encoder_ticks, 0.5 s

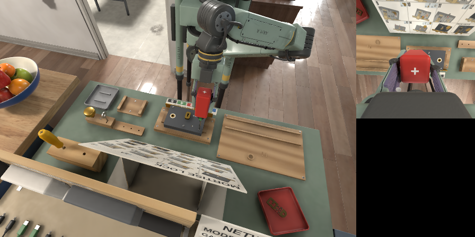R joints -81 108 47 123 63 104 125, 564 75 216, 27 3 -96, 4 -100 -2, 41. Torso joints 603. Base. Camera 931 109 687, -51 -17 -84, -28 96 -2
1121,3277,2580,3451,2764,3234,3472,41,603,0,0,2048

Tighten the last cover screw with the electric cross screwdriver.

1126,3290,2570,3433,2752,3247,3474,30,603,0,0,2048
